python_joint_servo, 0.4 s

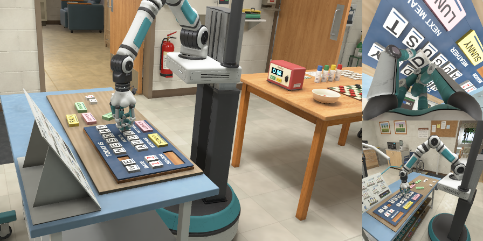R joints -39 42 99 5 40 -52, 477 355 79, -4 3 -100, 5 100 3, 35, tips 0 -36 147, -20 7 93, 11 17 148, -11 17 148, 13 4 122. Torso joints 698. Base. Camera 769 1767 684, -33 -87 -37, -94 33 7
arm.servo_j([-0.680, 0.731, 1.733, 0.082, 0.691, -0.901])
arm.gripper.move(0.035)
arm.move_thumb(0.000, -0.036, 0.147)
arm.move_index(-0.020, 0.007, 0.093)
arm.move_middle(0.011, 0.017, 0.148)
arm.move_ring(-0.011, 0.017, 0.148)
arm.move_little(0.013, 0.004, 0.122)
torso.move(0.698)
base.move(0.000, 0.000, 0.000)

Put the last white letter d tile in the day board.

arm.servo_j([-0.750, 0.845, 1.515, 0.106, 0.789, -1.495])
arm.gripper.move(0.021)
arm.move_thumb(0.000, -0.025, 0.143)
arm.move_middle(0.008, 0.009, 0.144)
arm.move_ring(-0.008, 0.010, 0.145)
arm.move_little(0.014, 0.005, 0.121)
